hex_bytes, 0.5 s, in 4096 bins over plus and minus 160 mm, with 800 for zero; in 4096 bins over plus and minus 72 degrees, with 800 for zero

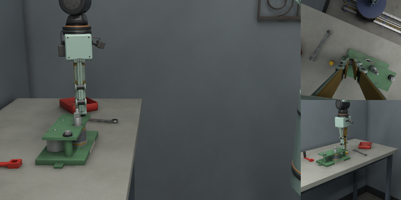R -229 330 1203, 0 100 0, 23 0 -97, 16. Base. Camera 440, 0 25 97, 100 0 0

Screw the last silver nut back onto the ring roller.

7FD80B8017FF8007B6D98800800800
